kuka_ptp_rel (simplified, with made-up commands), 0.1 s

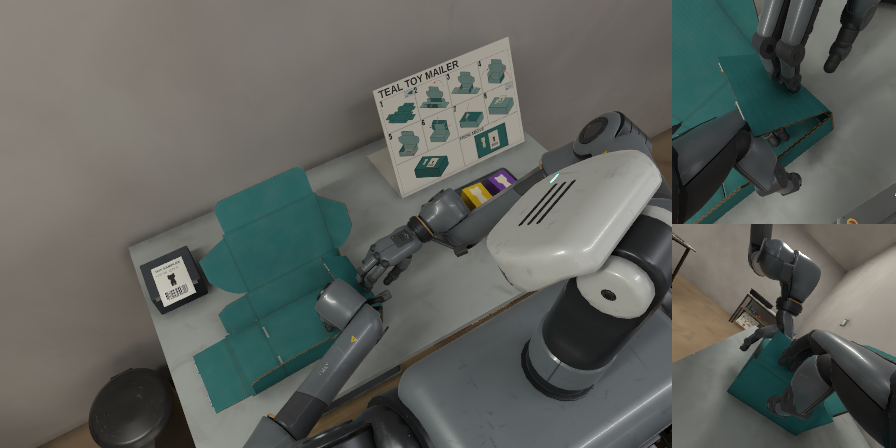R joints 65 55 -115 90 22 39 32, 473 -58 92, 0 49 -87, -2 87 49, 49, tips 17 15 124, 27 80 125, 6 81 125, -13 40 67. L joints 19 33 -60 109 17 -77 65, 425 46 37, -32 -3 -95, -95 7 32, 52, tips 17 -13 123, 27 -81 125, 6 -84 124, -16 -84 121. Torso joints 747. Base. Camera -31 251 1074, 56 -25 -79, -48 -87 -7

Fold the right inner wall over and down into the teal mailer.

R: GRIP(48.5)
L: PTP_REL {A1 0.05, A2 -0.08, A3 -0.01, A4 -0.06, A5 0.01, A6 -0.03, A7 0.00}
L: GRIP(32.5)
L: SET_thumb({thumb_x 1.0, thumb_y -9.8, thumb_z -2.0})
L: SET_index({index_x -0.6, index_y 6.1, index_z -0.5})
L: SET_middle({middle_x 0.0, middle_y 4.4, middle_z 0.0})
L: SET_ring({ring_x 0.7, ring_y 1.6, ring_z 0.2})
